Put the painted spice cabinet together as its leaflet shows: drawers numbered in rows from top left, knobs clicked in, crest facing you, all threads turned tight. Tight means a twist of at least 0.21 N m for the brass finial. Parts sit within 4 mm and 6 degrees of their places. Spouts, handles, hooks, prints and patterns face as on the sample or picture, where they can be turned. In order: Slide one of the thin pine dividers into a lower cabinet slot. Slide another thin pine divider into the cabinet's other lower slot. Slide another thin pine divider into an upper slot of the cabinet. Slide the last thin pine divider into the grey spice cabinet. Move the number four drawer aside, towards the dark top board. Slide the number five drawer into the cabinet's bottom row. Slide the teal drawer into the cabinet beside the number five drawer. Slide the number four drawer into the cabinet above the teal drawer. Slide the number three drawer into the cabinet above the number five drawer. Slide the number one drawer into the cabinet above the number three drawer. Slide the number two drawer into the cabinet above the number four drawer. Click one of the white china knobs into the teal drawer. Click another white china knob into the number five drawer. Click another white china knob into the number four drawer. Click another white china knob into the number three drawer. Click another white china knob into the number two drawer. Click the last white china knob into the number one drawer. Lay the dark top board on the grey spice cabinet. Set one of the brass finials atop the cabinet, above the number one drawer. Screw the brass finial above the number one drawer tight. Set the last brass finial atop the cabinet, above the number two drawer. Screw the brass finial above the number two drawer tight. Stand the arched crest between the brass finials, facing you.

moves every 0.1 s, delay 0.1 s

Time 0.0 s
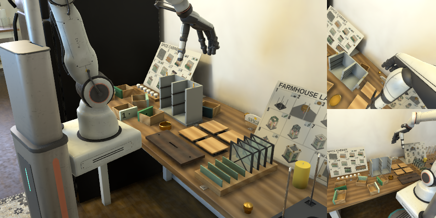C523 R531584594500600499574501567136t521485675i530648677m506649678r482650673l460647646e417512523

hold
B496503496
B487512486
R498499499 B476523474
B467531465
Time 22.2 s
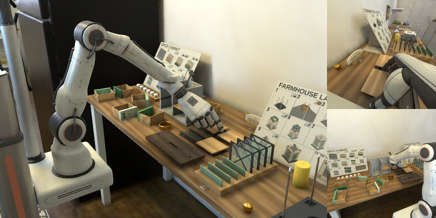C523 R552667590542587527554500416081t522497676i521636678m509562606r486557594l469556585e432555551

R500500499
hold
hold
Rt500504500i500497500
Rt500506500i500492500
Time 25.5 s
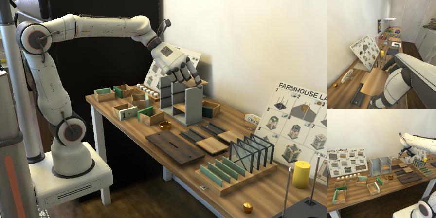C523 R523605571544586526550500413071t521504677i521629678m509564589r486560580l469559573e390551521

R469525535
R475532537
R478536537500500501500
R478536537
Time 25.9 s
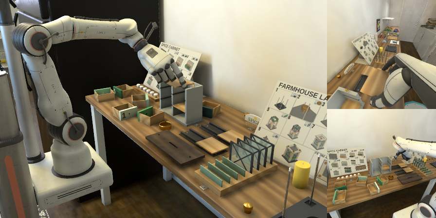C523 R509612584545586525549500413071t521504677i521629678m509564589r486560580l469559573e392551518

R478536537500500501500
R478536537
R478536537501500501500
R478536536
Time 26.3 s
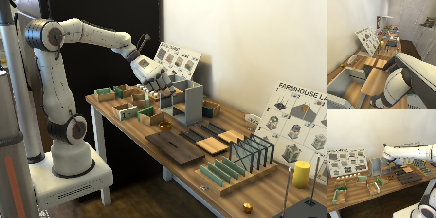C523 R501625598545586524548499412071t521504677i521629678m509564589r486560580l469559573e401549526

R478536537
R478535536
R478535536
R480533535
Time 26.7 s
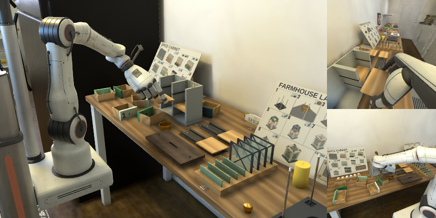C523 R491643616545586523547499412071t521504677i521629678m509564589r486560580l469559573e408549540

R486528531501500501500
R493521524
R500511516
R505503508
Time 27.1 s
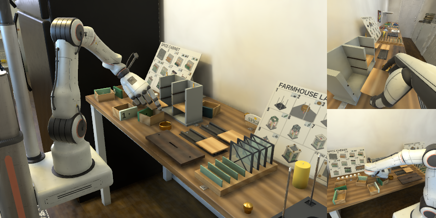C523 R485654628545586523547499412071t521504677i521629678m509564589r486560580l469559573e411552555

R505500503
hold
hold
hold
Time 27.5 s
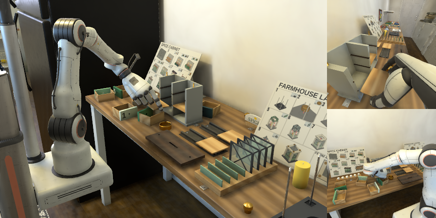C523 R486656632544586524547500412071t521504677i521629678m509564589r486560580l469559573e412553557

R502499499
R504498500501499500500
R504499500t502520500r500501499l500500499
R503499500
R503499501
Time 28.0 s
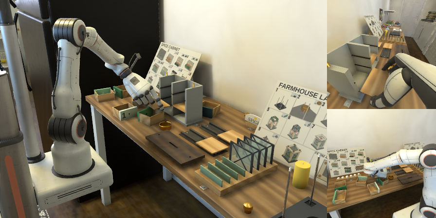C523 R487656632544586525548501412071t522504677i521629678m509564589r486560580l469559573e412552557

R503499502
R502499501
R501499501500500499500
R501499501
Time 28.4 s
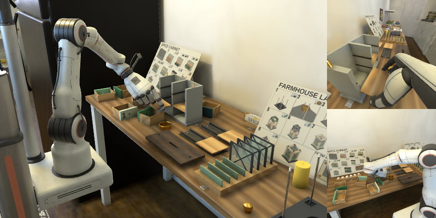C523 R488656633544586525548501412071t522504677i521629678m509564589r486561579l469559572e413553558

R501500501
R502499500500498500500
R502499498500496500500
R503499497500496500500
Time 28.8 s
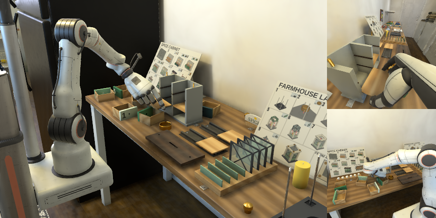C523 R489656634545586525549500413071t522505677i521629678m509564589r486561579l469559572e413553558

R503499498500496500500
R502499498
hold
hold
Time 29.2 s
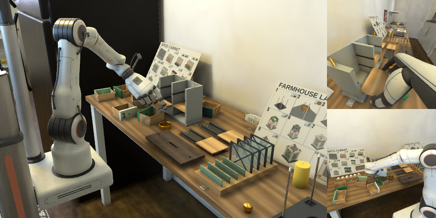C523 R490655634543586527554500416071t523504677i521629678m509564589r486561579l469559572e412552556

hold
R503499500500499501500t499519500
R507499502
R509499503
R510499505
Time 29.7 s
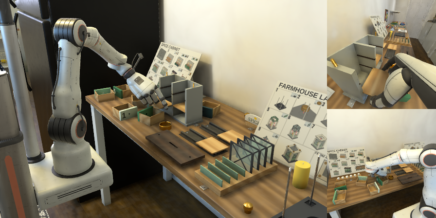C523 R492655634542586527554500416071t521504677i521629678m509564589r486561579l469559572e413552556

R511499506
R511500506
R507500503
hold
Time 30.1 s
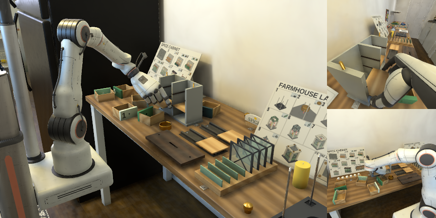C523 R496655637542587527554500416071t521504677i521629678m509564589r486561579l469559572e415554560

hold
hold
R500500499500499500500t501510501i501490501
Rt499500500i499500500
Rt500499500i500501500
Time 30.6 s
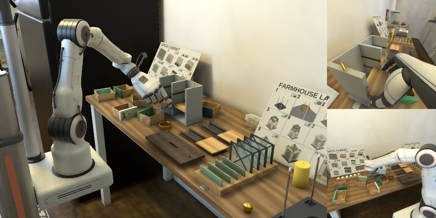C523 R497655637542586528554500416071t521504677i521629678m509564589r486561579l469559572e415554560

Rt500499500i500501500
Rt500498500i501502500
Rt499498500i500502500
Rt500493500i500507500m500499506r500500504l501498504
Rt500495500i500505500m500499508r500498505
Rm500500508r500497510l501497508
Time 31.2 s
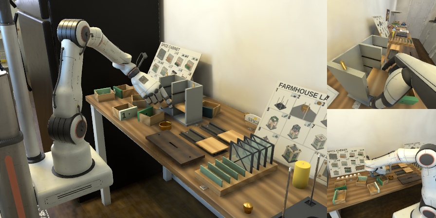C523 R497656637542587528555500416079t521499677i521634678m509563591r486561580l469559573e415554560

Rm500500508l500499505
R492499494m500499507r500500505l500499503
R480498486m500499506r500500503l501500502
R473498479501501500500r500500503l501500502
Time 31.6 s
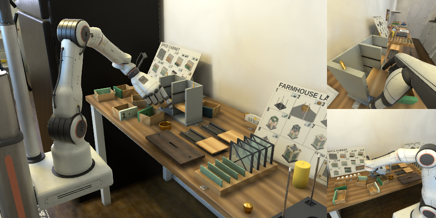C523 R495656637542587528555500416083t521496676i521637678m509562602r486558590l469556580e414553559

R476500474501503501500l501500502
R488502470502505502500r500499502l500500503
R503504467503508502500
R513504472503509503500
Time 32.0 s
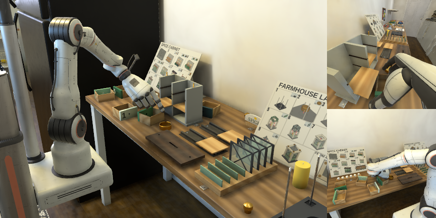C523 R486656627542586528552503414083t521496676i521637678m509562605r486557593l470556583e410551549

R517503483502507503500l501500501
R518501494500504501500
R517500503
R516499508
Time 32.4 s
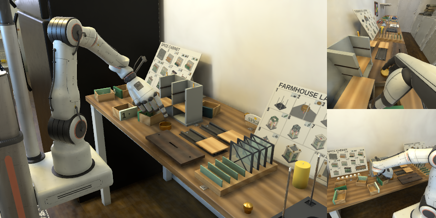C523 R493657619542586527543507410083t521496676i521637678m509562605r486557594l470556585e411550547

R515500509
R514500509
R514499508
R513499507
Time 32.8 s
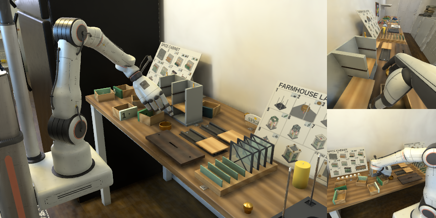C523 R499658623542587526543506410083t521496676i521637678m509562605r486557594l470556585e414552553

R510499505501500500500
R506499503
hold
hold
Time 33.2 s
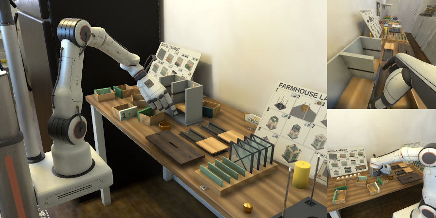C523 R504658625542587526542507410083t521496676i521637678m509562605r486557594l470556585e417553556

hold
R491499491t500499500i500502500
R486499482
R498497470499499501500i500501500
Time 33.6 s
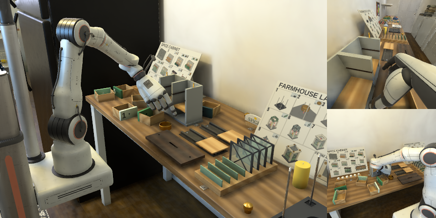C523 R503658624542587527543507410083t521495676i521638678m509562605r486557594l470556585e416552554

R515496461498499502500
R525495457498499503500
R527495457498498503500
R527496456498498502500
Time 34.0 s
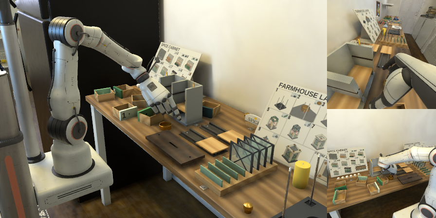C523 R508656607539588526545507411084t521495676i521639678m509562605r486557594l470556585e413550544

R528496455498499502500
R528496456497499502500
R527497457497498501500
R526499455497498501500
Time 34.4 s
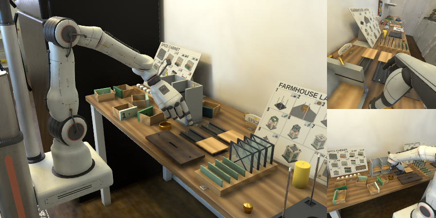C523 R519655588534591525548506412084t521495676i521639678m509562605r486557594l470556585e410549537

R526500454497499501500
R526500455496499500500
R525501455496498500500
R525502455496498500500
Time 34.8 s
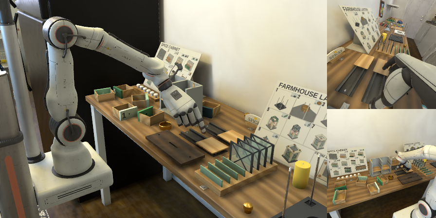C523 R530655568531592523551504414084t521495676i521639678m509562605r486557594l470556585e409549535

R525503456497499500500
R525503455496499500500
R523502458496498500500
R514501473
